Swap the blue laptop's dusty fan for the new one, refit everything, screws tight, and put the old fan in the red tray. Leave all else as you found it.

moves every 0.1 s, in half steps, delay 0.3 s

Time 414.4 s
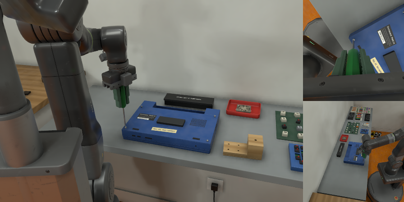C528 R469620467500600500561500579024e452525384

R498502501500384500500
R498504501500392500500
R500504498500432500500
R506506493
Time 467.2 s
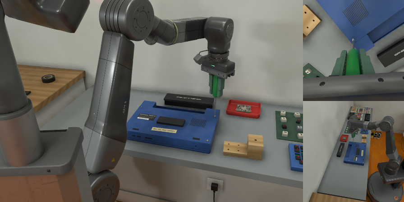C528 R552621479500600500439500579024e483537422

hold
hold
R498500500500546500500
R498500500500594500500
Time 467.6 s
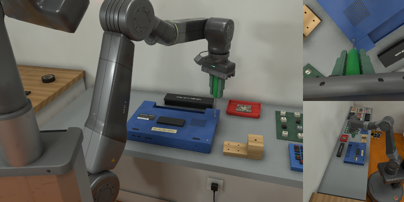C528 R552621479500600500439500579024e483537422

R498500500498608500500
R496500499498610500500
R497500497500610500500
R497500497500610500500
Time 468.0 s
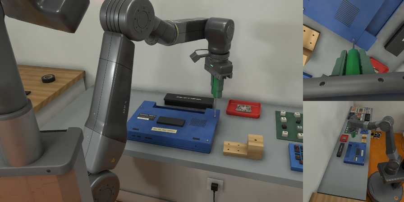C528 R552621479500600500480500598024e484537422

R498500500500610500500
R498500500498608500500
R498500500500608500500
R498500500500610500500
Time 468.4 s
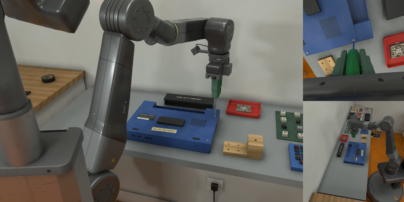C528 R552621479500600500560500580024e483537422

R498500500500610500500
R498498500500610500500
R498498500500610500500
R498498500500610500500
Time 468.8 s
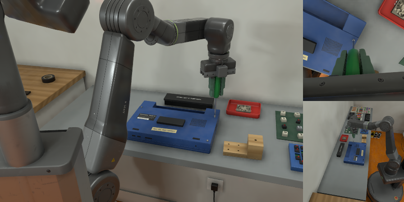C528 R552621479500600500600500509024e483537422

R498498500500610500500
R498496500500598500500
R498494500502536500500
R497490497502468500500
